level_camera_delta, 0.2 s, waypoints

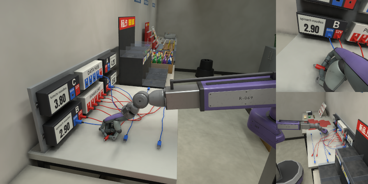R -121 508 667, -19 89 -41, -89 3 46, 0, tips 18 36 104, 19 58 104, 7 32 74, -8 28 66, -17 31 58. Base. Camera 1354, 1 39 92, 100 -2 0

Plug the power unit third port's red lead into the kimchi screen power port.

R499482501500505500501t500504498i501494497m500500498r500500498l501500500
